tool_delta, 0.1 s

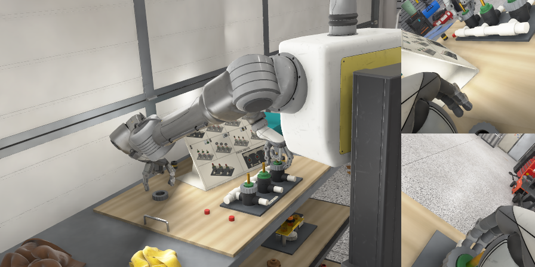R 247 652 1615, -1 100 0, 79 1 -61, 55, tips 13 15 134, 26 86 135, 7 86 135, -11 43 71. L -202 677 1543, 0 100 0, -88 0 -48, 77, tips 11 -4 134, 26 -97 136, 6 -97 135, -11 -43 71. Base. Camera 741, -2 30 95, 100 7 0

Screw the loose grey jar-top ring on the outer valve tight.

R500500500500500527484t500512499i499495499m500495498r500500498 L500500500t500499500i500500500m500500500r500500500 B500500500
